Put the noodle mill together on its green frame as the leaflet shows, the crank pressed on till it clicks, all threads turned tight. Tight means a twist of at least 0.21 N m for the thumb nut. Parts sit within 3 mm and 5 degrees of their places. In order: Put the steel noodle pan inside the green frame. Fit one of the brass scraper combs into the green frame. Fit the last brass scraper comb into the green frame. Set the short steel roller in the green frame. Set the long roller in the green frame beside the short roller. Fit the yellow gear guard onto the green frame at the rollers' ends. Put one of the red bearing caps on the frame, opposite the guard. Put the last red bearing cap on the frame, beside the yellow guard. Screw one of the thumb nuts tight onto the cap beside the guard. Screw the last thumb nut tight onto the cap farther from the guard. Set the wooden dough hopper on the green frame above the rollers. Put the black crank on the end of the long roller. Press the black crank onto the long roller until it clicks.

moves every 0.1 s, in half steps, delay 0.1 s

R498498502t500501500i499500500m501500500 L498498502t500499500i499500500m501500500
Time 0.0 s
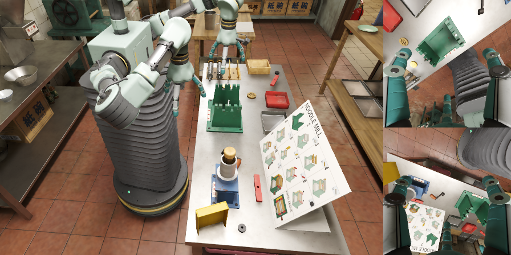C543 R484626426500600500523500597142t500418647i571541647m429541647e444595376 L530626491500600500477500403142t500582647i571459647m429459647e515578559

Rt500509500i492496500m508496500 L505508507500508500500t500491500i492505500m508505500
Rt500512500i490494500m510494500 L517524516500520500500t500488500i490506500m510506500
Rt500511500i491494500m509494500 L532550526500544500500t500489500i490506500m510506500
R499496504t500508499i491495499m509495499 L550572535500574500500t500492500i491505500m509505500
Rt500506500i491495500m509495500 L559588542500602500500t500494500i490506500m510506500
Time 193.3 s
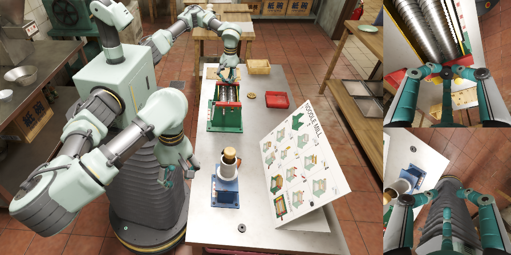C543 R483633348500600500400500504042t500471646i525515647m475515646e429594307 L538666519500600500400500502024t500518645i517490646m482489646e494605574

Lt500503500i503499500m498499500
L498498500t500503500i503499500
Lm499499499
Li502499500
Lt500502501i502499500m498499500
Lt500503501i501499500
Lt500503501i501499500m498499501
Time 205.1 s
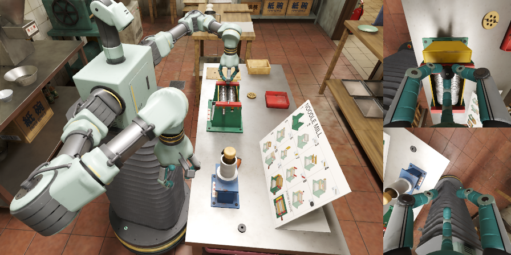C543 R483633348500600500400500504042t500471646i525515647m475515646e429594307 L538666519500600500591500542022t500519646i516491645m483490646e495611574

L496494499500666500500
L493494497500666500500
L494494499500666500500
L494494499500668502500
L494494499500668502500
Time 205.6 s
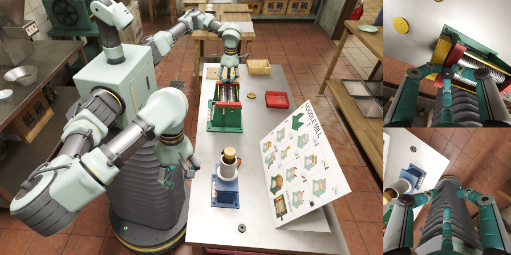C543 R483633348500600500400500504042t500471646i525515647m475515646e429594307 L538666519500600500570500429022t500519646i517491645m484490645e494609574

L494494499500668502500
L494494499500668500500e503486495
L494494499500668500500
L494494499500668500500
L494494501500666500500
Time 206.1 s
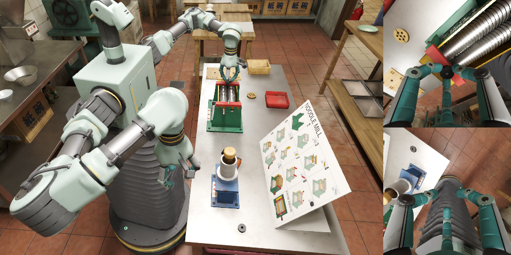C543 R483633348500600500400500504042t500471646i525515647m475515646e429594307 L538666519500600500477500403022t500519646i518491646m484489646e494607574

L494494501502666502500e503482495
L494494501502666502500
L494494501502660502500t500485493i481510490m517511490
L496494501500618500500t500495498i493504497m506504497
L496494501500570500500t500501500i501500500m499500500
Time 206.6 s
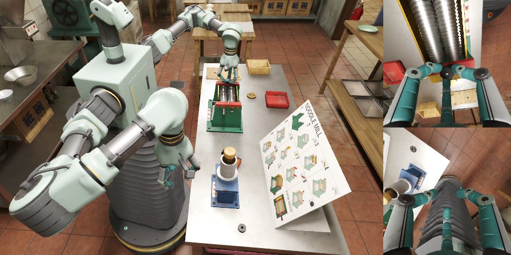C543 R483633348500600500400500504042t500471646i525515647m475515646e429594307 L538666519500600501403500478023t500518646i518491646m484489646e494605574

Lt500503500i502500500m499499500
Lt500504500i503499500m498499500
Lt500504500i503499499m498499499
hold
Li501500500
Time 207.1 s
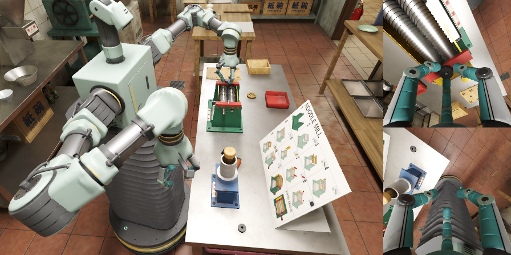C543 R482633348500600500400500504042t500471646i525515647m475515646e429594307 L538666519500600500402500519030t500523646i521489646m481487646e494604574

Lt500502500i501499500m498500500
Li501499501m498500501
Lm498500501
Lt500501501i501499501
Li500499500
Lm499500500
hold
L498498500500474500500
L498498500500426500500
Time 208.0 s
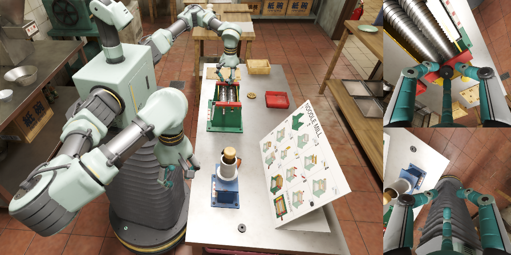C543 R483633348500600500400500504042t500471646i525515647m475515646e429594307 L538666519500600501402500518037t500526647i523487646m477487646e494604574

L498498500500380500500
L496498501500350498500
L498496500500340498500e502506500
L498498500500336498500
L498496500500336498500
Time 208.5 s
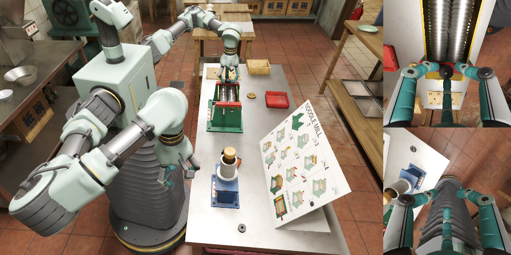C543 R483633348500600500400500504042t500471646i525515647m475515646e429594307 L538666519500600501419500441037t500526647i523487646m477487646e494606574

L498496500500334498500
L498496500500334498500
L498498500500334498500
L496498501500334498500e502504500
L496498501500334498500
